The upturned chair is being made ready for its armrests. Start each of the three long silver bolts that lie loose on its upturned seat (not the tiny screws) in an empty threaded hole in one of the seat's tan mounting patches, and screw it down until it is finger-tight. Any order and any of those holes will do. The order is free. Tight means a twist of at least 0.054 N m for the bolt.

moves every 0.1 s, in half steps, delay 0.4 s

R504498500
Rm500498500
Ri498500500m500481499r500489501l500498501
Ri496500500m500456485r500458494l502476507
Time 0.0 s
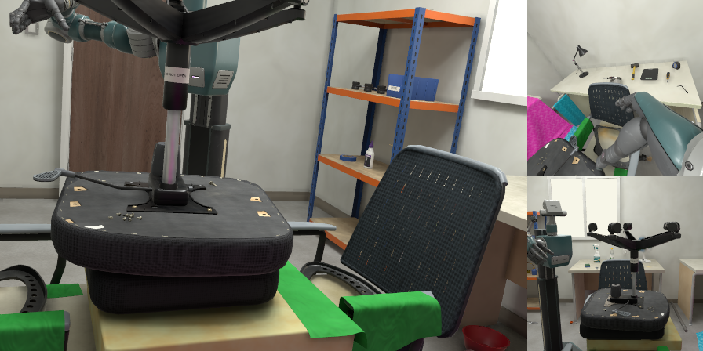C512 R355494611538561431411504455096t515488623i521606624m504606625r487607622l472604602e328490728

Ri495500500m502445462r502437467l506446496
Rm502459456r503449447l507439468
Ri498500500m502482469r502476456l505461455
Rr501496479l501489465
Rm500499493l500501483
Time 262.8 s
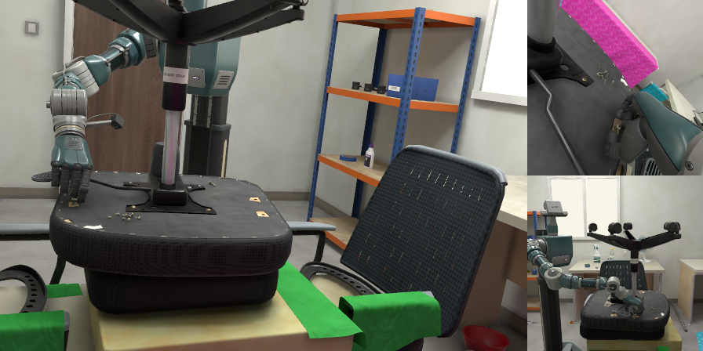C512 R413582519501600492541492409014t517527606i518567608m506544574r490540566l479539559e375530623

R501500503501514498500
R501498503501514498500
R504498502498514499500
R504498502498514499500
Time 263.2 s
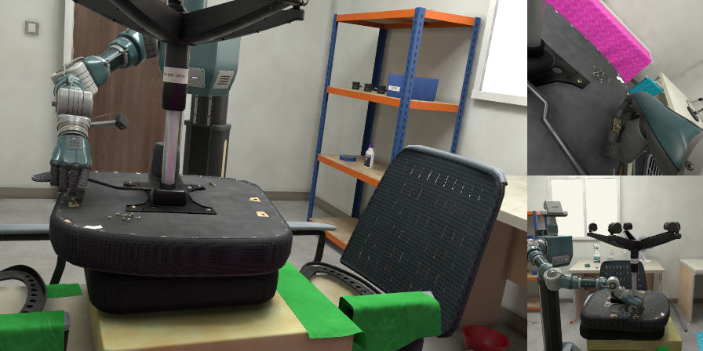C512 R413582519501600491532492406014t517527606i518567608m506544574r490540566l479539559e374531623

R503500503500514500500
hold
hold
R502500501500500500500
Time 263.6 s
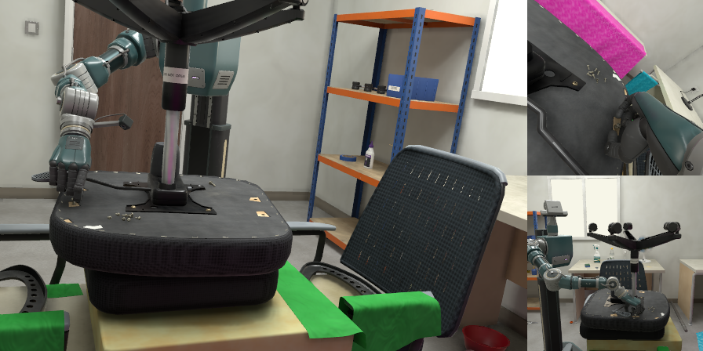C512 R413582519501600491522491403014t517527606i518567608m506544574r490540566l479539559e374532624

hold
Rt500503500i500497500
Rt500505500i500495500
hold
Ri500495500
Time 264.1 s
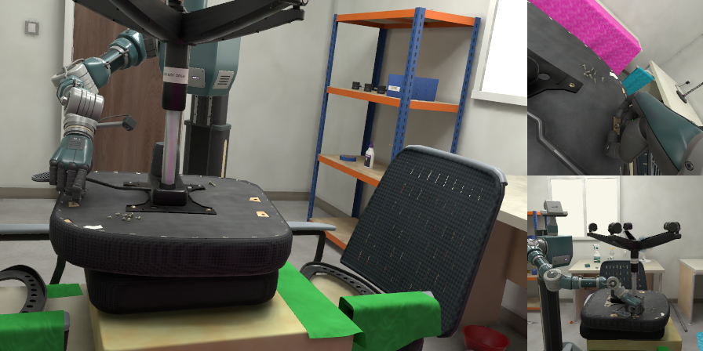C512 R413582519501600492517492402014t517527606i518567608m506544574r490540566l479539559e375532624

Rt500502500i501495500
Ri501495500
Rt500502500i501495500
Rt500503500i500495500
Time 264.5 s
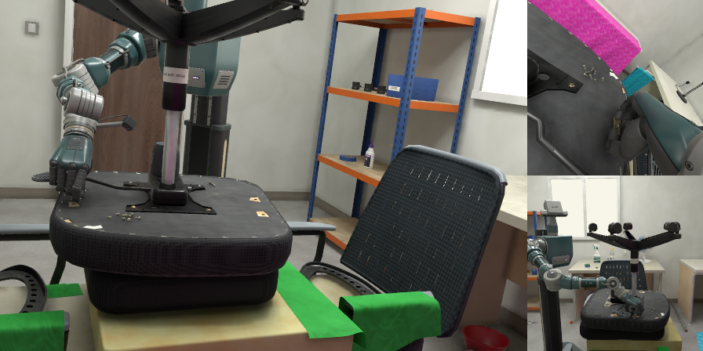C512 R413582519501600491517491402007t517531606i518562608m506544574r490540566l479539559e375532624

Rt500503500i500495500
Rt500503500i500495500
Rt500503500
Rt500503500
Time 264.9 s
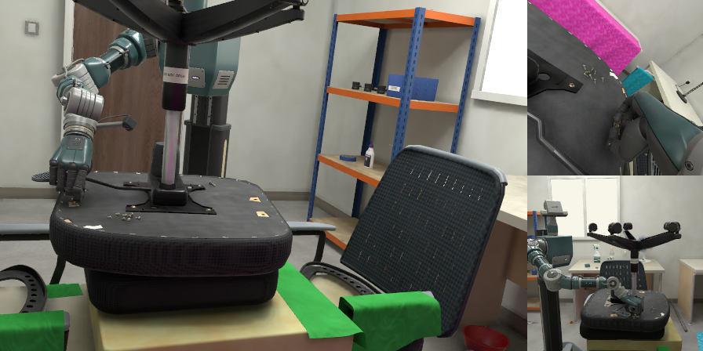C512 R413582519501600491517491402002t517534606i519556608m506544574r490540566l479539559e375532624

Rt500503500
R501498503t500504500
Rt500505500
Rt500500499i500498499
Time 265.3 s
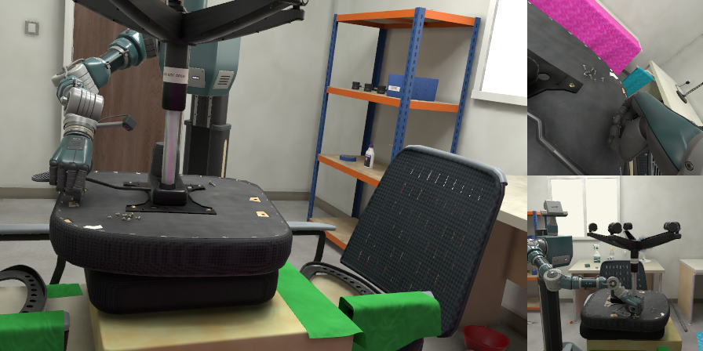C512 R413582519501600491517491402000t517537607i519552608m506544574r490540566l479539559e375532624

Rt501506496i502492495m500500499r500500499l500500499
Rt502514490i503485489m500500497r500500497l500500497
Rt504522484i505480483l501500497
Rt504523483i503479482m500500497r500500497
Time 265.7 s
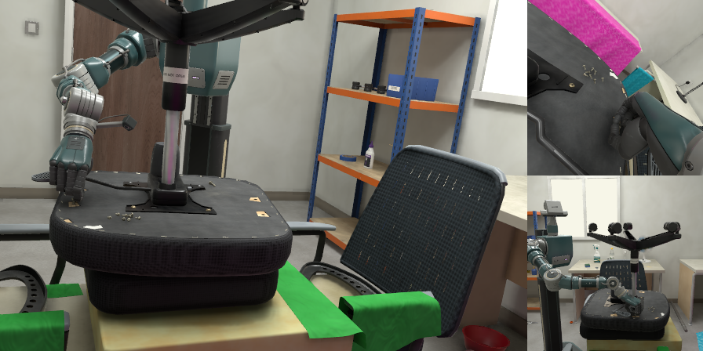C512 R413582519501600492517492402000t517540607i519552609m506544574r490540566l479539559e375532624

Rm500500497r500500497l501501498
Rm500500497r500500497l500500498
Rm500500497r500500497l500500498
Ri505480483m500500497r500500497l500500498
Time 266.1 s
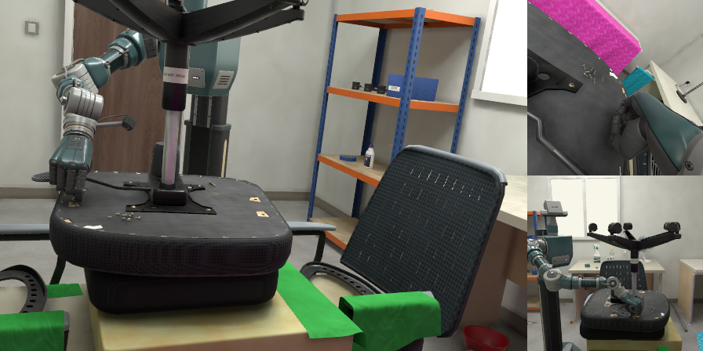C512 R413582519501600491517491402000t517542605i520550607m506544570r490540562l479539556e375532624

Rt505522484m500500497l500501498
Rt505521484m500500497r500501498l500501498
Rt505520485i505481484
Rt504520486i504482485m500501498r499501499l500501499
